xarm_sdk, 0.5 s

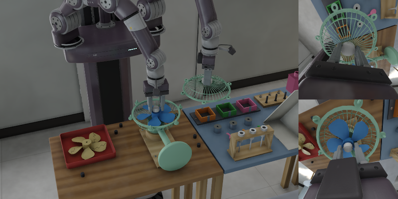R 406 93 893, -1 -1 -100, 12 99 -1, 38. L 384 329 967, -1 -1 -100, 87 -49 0, 42. Base. Camera 1607 -294 1792, -79 24 -56, 30 95 -3
right.set_servo_cartesian([406.1, 93.5, 892.9, -179.6, -0.4, 173.1])
right.set_gripper_position(346)
left.set_servo_cartesian([384.3, 328.7, 966.7, -179.8, 0.4, 60.5])
left.set_gripper_position(376)
base.move(0.0, 0.0, 0.0)

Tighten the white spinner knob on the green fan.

right.set_servo_cartesian([406.0, 92.6, 893.0, -179.8, 0.1, 140.0])
right.set_gripper_position(3)
left.set_servo_cartesian([384.3, 328.6, 966.9, -179.8, 0.5, 60.5])
left.set_gripper_position(286)
base.move(-0.1, 0.1, 0.0)
